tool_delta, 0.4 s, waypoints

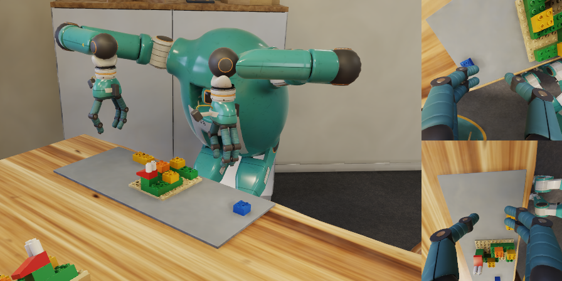R -291 429 1229, 0 100 0, 61 0 79, 45, tips 0 -31 145, 12 30 147, -12 30 146. L 39 427 1010, 2 100 -4, -42 5 91, 45, tips 0 32 145, 12 -30 147, -12 -30 146. Base. Camera 552, 1 36 93, 100 -3 0

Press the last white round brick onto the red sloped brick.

R500500500500500500499t500500500i500500500m500500500 L438470503496499500501t500500500i500500500m500500500
